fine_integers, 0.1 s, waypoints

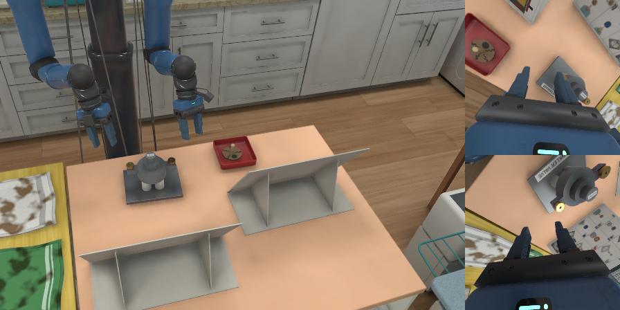R 407 30 1051, 31 24 -92, 20 93 31, 50. L 367 312 1052, 37 12 -92, 64 -76 16, 50. Base. Camera 1489 264 2040, -71 12 -69, 10 99 8
40743,3009,105097,3619,28016,4038,5010,36734,31188,105160,28598,10910,6243,5047,0,0,0

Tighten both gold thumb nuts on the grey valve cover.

done
